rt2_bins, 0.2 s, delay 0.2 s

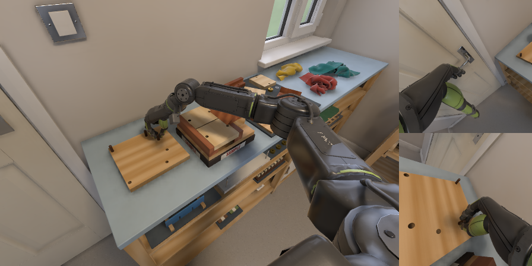R 598 -118 47, 8 4 -100, 56 83 8, 2, tips 15 39 124, 23 56 125, 6 57 125, -10 41 61, -22 40 55. L 480 328 318, 0 0 -100, -100 0 0, 96, tips 15 12 123, 21 -106 124, 4 -106 125, -13 -107 122, -28 -104 102. Base. Camera 96 -36 513, 65 -33 -69, -45 -89 0

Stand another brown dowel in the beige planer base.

0 128 128 128 128 128 128 221 128 124 128 128 133 128 128 133 128 128 128 128 128 128 128 128 128 128 128 128 128 0 128 128 128 128 128 128 128 128 128 128 128 128 128 128 128 128 128 128
